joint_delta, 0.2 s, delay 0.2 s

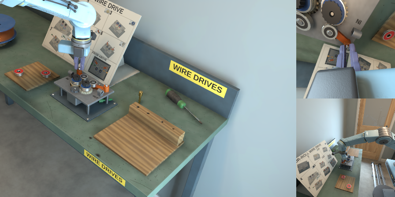R joints -32 60 -41 71 18 75 113, 682 132 89, -1 -1 -100, -57 82 0, 9. Torso joints 520. Base. Camera -2 -619 707, 68 44 -59, 62 -77 14

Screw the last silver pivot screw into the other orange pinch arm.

R500500500500500500500515
